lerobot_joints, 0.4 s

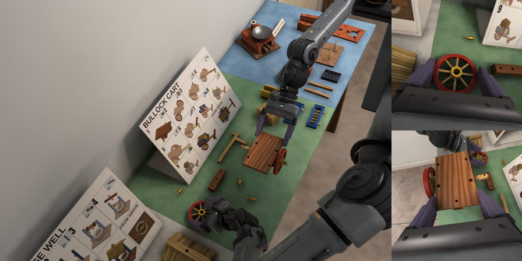R joints 79 52 -111 123 -24 2 -121, 356 -31 189, -1 76 -65, 100 1 1, 84. L joints 49 54 -114 104 36 -43 -107, 480 241 30, 81 -9 -58, -10 -100 1, 89. Torso joints 574. Base. Camera 76 681 1234, 39 -48 -79, -85 -51 -12
{"right_j1.pos": 79.5, "right_j2.pos": 52.2, "right_j3.pos": -110.6, "right_j4.pos": 123.3, "right_j5.pos": -23.6, "right_j6.pos": 2.1, "right_j7.pos": -120.7, "right_grip.pos": 89, "left_j1.pos": 48.6, "left_j2.pos": 53.6, "left_j3.pos": -113.8, "left_j4.pos": 104.5, "left_j5.pos": 36.4, "left_j6.pos": -43.5, "left_j7.pos": -106.7, "left_grip.pos": 94, "t1.pos": 573.6, "forward.pos": 0.0, "left.pos": 0.0, "turn_left.pos": 0.0}

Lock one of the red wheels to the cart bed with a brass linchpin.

{"right_j1.pos": 79.4, "right_j2.pos": 52.4, "right_j3.pos": -110.6, "right_j4.pos": 123.3, "right_j5.pos": -23.5, "right_j6.pos": 2.3, "right_j7.pos": -120.8, "right_grip.pos": 78, "left_j1.pos": 56.0, "left_j2.pos": 59.7, "left_j3.pos": -106.9, "left_j4.pos": 111.0, "left_j5.pos": 5.4, "left_j6.pos": -37.6, "left_j7.pos": -87.9, "left_grip.pos": 84, "t1.pos": 573.7, "forward.pos": -0.2, "left.pos": -0.1, "turn_left.pos": 0.0}
